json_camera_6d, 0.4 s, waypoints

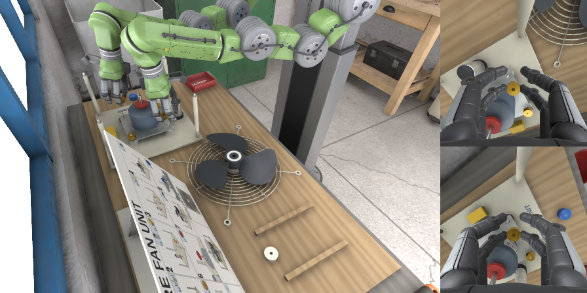R -350 -165 925, -15 72 68, 4 -68 73, 20, tips 18 -18 146, 18 18 147, -18 18 146, -18 -18 146. L -161 -102 862, 14 67 72, -3 74 -68, 21, tips 18 18 147, 18 -18 147, -18 -18 147, -18 18 147. Base. Camera 630, 1 -72 -69
{"right": {"position": [-0.350, -0.165, 0.925], "rotation": [-0.989, -0.131, -0.073, 0.037, -0.682, 0.731], "gripper": 0.020, "thumb": [0.018, -0.018, 0.146], "index": [0.018, 0.018, 0.147], "middle": [-0.018, 0.018, 0.146], "ring": [-0.018, -0.018, 0.146]}, "left": {"position": [-0.161, -0.102, 0.862], "rotation": [0.989, -0.073, -0.126, -0.032, 0.735, -0.677], "gripper": 0.021, "thumb": [0.018, 0.018, 0.147], "index": [0.018, -0.018, 0.147], "middle": [-0.018, -0.018, 0.147], "ring": [-0.018, 0.018, 0.147]}, "base": [0.000, 0.000, 0.000]}

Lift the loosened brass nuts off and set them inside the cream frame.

{"right": {"position": [-0.342, -0.190, 0.951], "rotation": [-0.762, -0.543, 0.352, 0.638, -0.535, 0.555], "gripper": 0.020, "thumb": [0.018, -0.018, 0.146], "index": [0.018, 0.018, 0.146], "middle": [-0.018, 0.011, 0.145], "ring": [-0.018, -0.011, 0.144]}, "left": {"position": [-0.168, -0.077, 0.835], "rotation": [0.767, 0.330, -0.551, -0.627, 0.570, -0.531], "gripper": 0.021, "thumb": [0.018, 0.019, 0.147], "index": [0.018, -0.019, 0.147], "middle": [-0.018, -0.014, 0.145], "ring": [-0.018, 0.013, 0.146]}, "base": [0.000, 0.000, 0.000]}
